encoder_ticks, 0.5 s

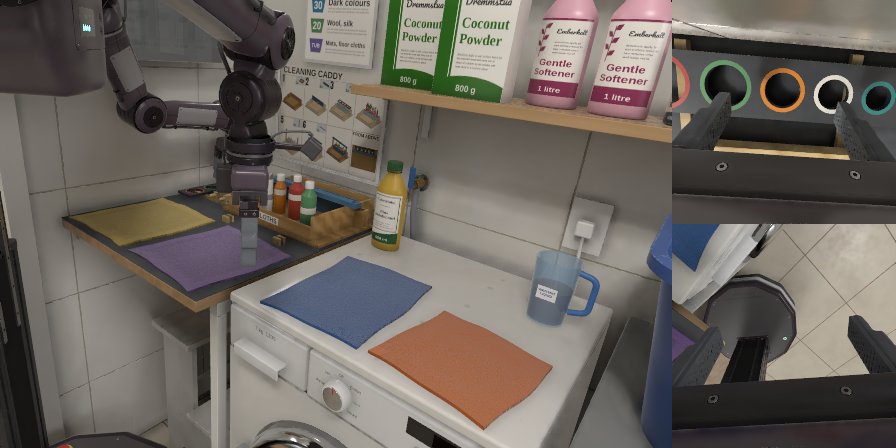R joints 95 56 -111 120 -74 -6 153, 385 -221 1044, 0 0 -100, 0 -100 0, 110. L joints 11 25 39 64 21 -87 65, 343 667 912, -15 17 -97, 77 64 0, 91. Torso joints 901. Base. Camera 367 -879 1321, 21 91 -35, 98 -19 8
3125,2689,787,3416,1207,1978,3784,110,2172,2331,2487,2772,2291,1058,2784,91,901,0,0,2048

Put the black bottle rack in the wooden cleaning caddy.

3125,2689,787,3417,1207,1978,3785,110,2176,2330,2491,2757,2288,1073,2783,91,901,0,0,2048
